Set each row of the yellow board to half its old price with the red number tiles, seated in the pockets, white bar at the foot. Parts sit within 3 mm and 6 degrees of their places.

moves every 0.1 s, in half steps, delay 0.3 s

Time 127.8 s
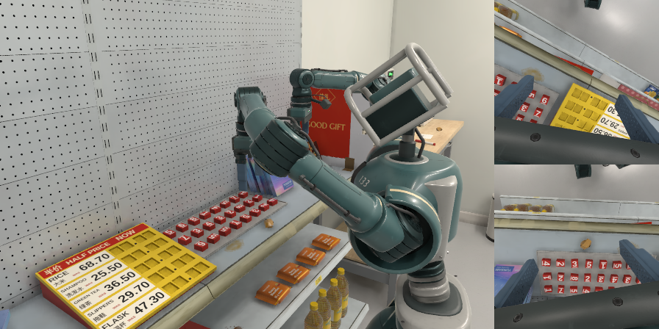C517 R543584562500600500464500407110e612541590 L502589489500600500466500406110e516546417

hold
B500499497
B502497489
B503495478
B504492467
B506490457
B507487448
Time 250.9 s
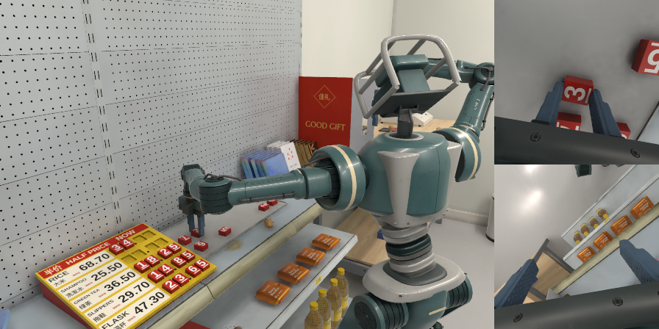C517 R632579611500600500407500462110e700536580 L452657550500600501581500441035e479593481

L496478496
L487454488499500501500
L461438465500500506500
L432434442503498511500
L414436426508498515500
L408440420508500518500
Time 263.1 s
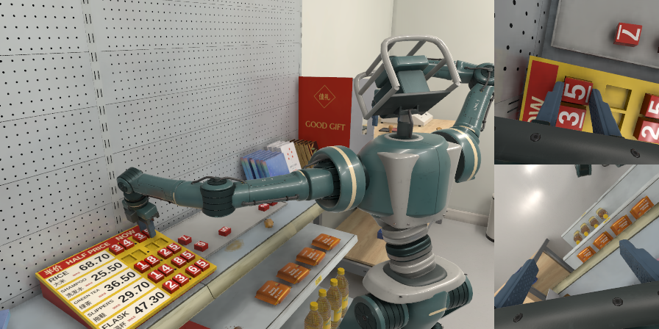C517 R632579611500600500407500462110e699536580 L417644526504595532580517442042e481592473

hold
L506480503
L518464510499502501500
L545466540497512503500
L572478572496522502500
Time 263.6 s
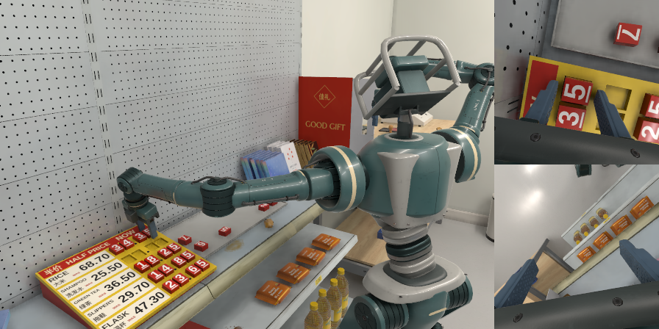C517 R632579611500600500407500462110e699536580 L418644526504595532580516442050e481591472

L585490591494530500500
L586500596492536500500
L586506593490540502500
L588508594490542505500
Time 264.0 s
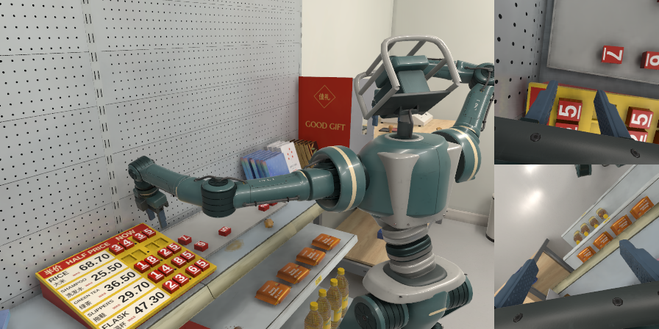C517 R632579611500600500407500462110e699536580 L429637538506595529572516432050e481591473

L586510596492546506500
L585512594492548506500
L586514596492548506500e492508587
L585514597492548506500e498502592
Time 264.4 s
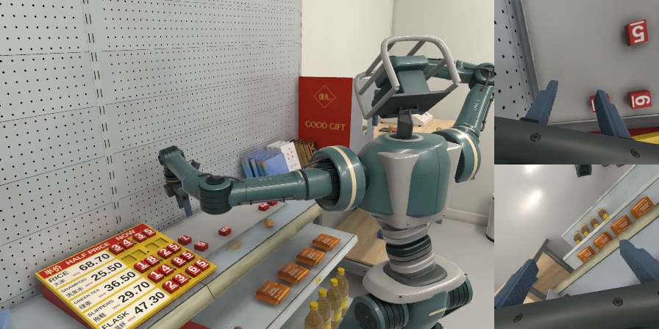C517 R632579611500600500407500462110e699536580 L448639559511597519547512413050e478594485

L583514596492550509500e505506596
L582516594494548510500
L582518597495546509500
L581518596498546509500
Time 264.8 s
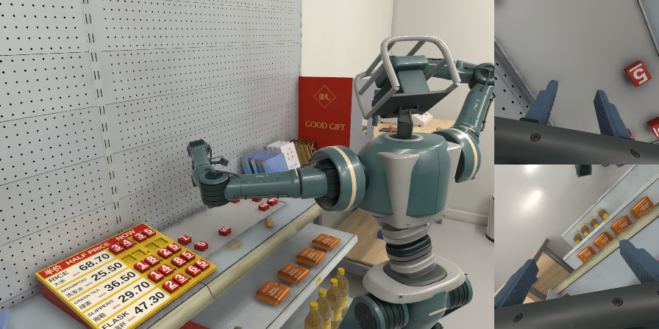C517 R632579611500600500407500462110e699536580 L467642580511599509511507401050e478595506

L581518596498542509500
L582518594498538509500
L579516592499534507500
L570516584500528506500
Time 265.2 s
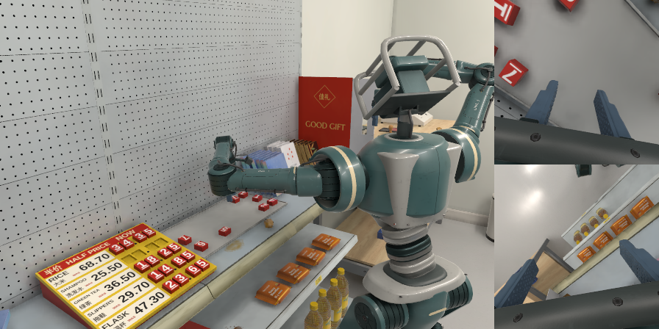C517 R632579611500600500407500462110e699536580 L485646601506600502475503403050e484597529

L553512564502518504500
L536508540502512504500
L517504520
L505502507
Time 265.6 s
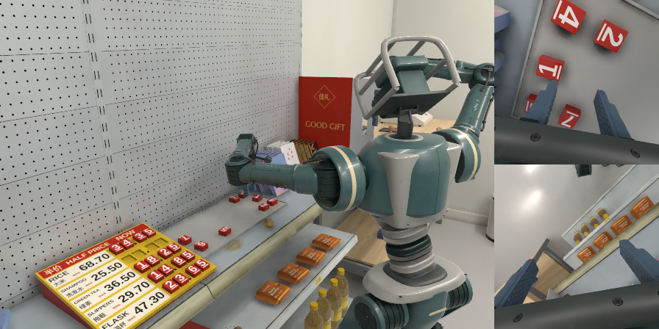C517 R632579611500600500407500462110e699536580 L502649621501600499453500412050e497598547

hold
hold
L500514503
L500528506
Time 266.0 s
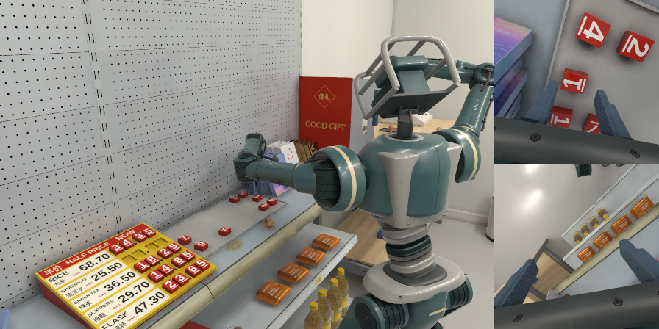C517 R632579611500600500407500462110e699536580 L505650624500600500450500414050e499598550

L500534503
L500530500500500500493
L500518500
L500508500
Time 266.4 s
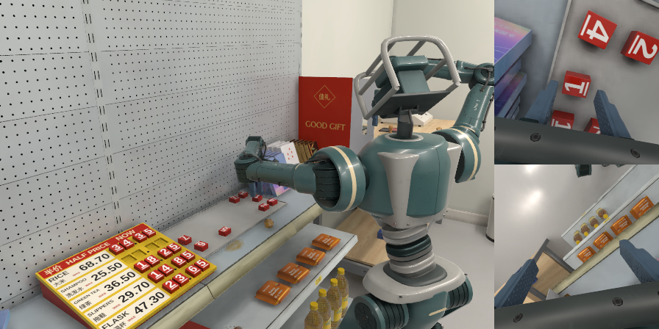C517 R632579611500600500407500462110e699536580 L505655625500600500450500414050e500600551

L500504500
hold
hold
L500500500500500500482
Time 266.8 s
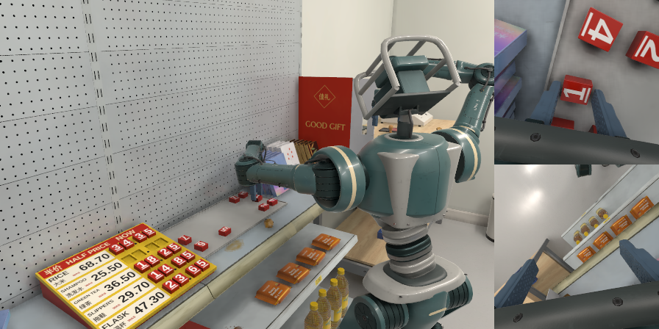C517 R632579611500600500407500462110e699536580 L505658625500600500450500414043e500601551

hold
hold
hold
hold
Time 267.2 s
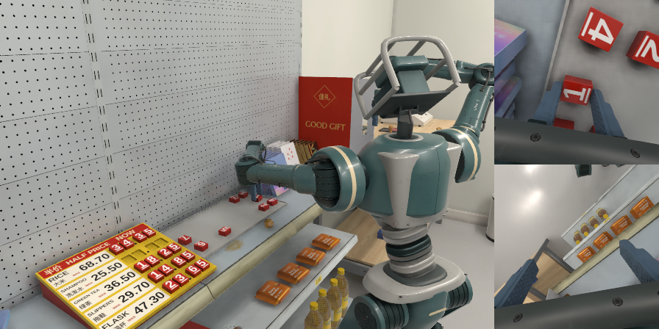C517 R632579611500600500407500462110e699536580 L505658625500600500450500414035e500601551

hold
L497478495
L489456482500498500500
L466448451503490500500
L442452418504482498500
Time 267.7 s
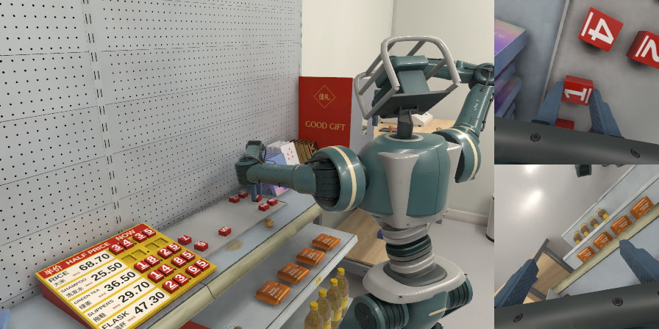C517 R632579611500600500407500462110e699536580 L505656625500600500450500414035e499601550

L428462398504474498500
L424470390504470498500
L423476388504468498500
L423478388504466498500
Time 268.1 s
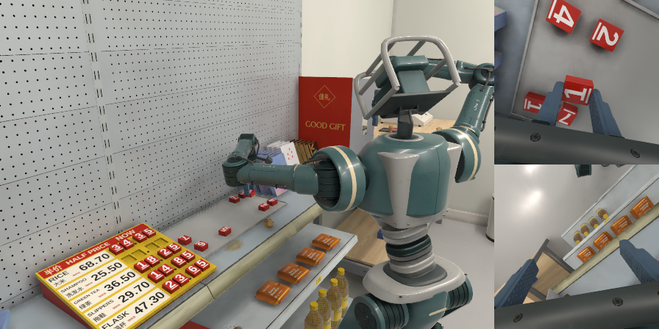C517 R632579611500600500407500462110e699536580 L494646609500600503461503408035e487597533

L423480388506462500500
L420482388504460501500
L421484390506460503500
L421486390506458503500
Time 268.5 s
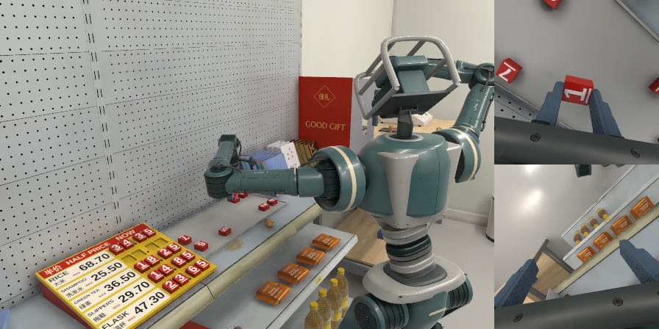C517 R632579611500600500407500462110e699536580 L479641588499600507482507402035e479596513

L420486388506458503500
L420488388506458503500
L421490390506458503500
L421490390504458504500
